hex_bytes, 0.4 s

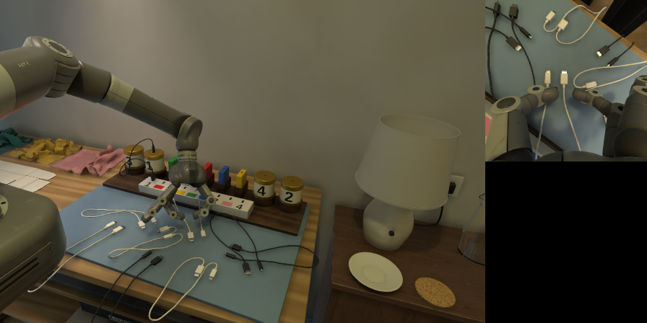R -143 566 733, 7 85 -53, -96 -8 -25, 22, tips 0 -24 157, 30 122 159, 0 21 160, -30 125 157. Base. Camera 627, 2 45 89, 100 -4 0

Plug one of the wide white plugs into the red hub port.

7F47FC85981E8057D1DB2800800800800800800800800800800800800800800800
